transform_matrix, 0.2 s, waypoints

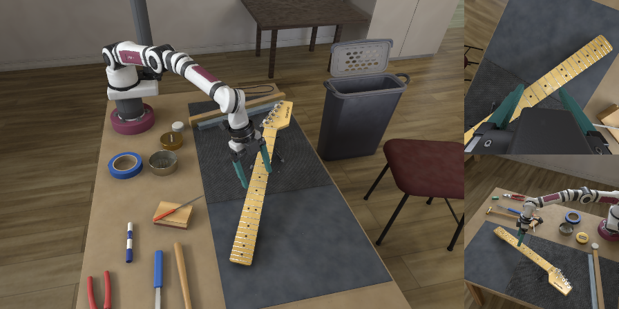R 519 377 975, 17 26 -95, 39 -90 -17, 74. Camera 1149 178 1637, -74 15 -66, 20 98 0
matrix: 0.903 0.393 0.173 0.519 0.344 -0.903 0.258 0.377 0.258 -0.173 -0.951 0.975; gripper: 0.074

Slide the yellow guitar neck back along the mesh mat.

matrix: 0.959 0.129 0.252 0.493 0.116 -0.991 0.067 0.389 0.258 -0.035 -0.965 0.975
